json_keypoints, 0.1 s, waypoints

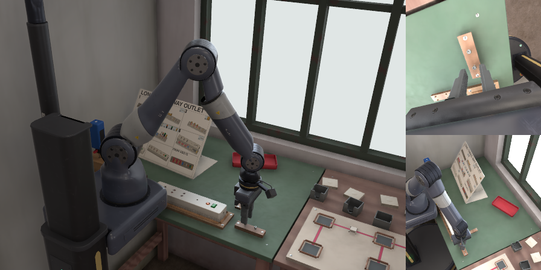R 223 -363 48, 0 0 -100, -100 0 0, 26. Base. Camera -793 -747 882, 78 43 -45, 49 -87 3
{"arm": {"points": [223.5, -363.1, 168.4, 246.4, -363.0, 48.3, 200.2, -362.8, 48.4]}, "base": [0.0, 0.0, 0.000]}

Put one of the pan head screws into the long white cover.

{"arm": {"points": [222.7, -361.9, 162.1, 241.5, -361.7, 42.0, 203.4, -361.5, 42.1]}, "base": [0.1, 0.0, 0.000]}
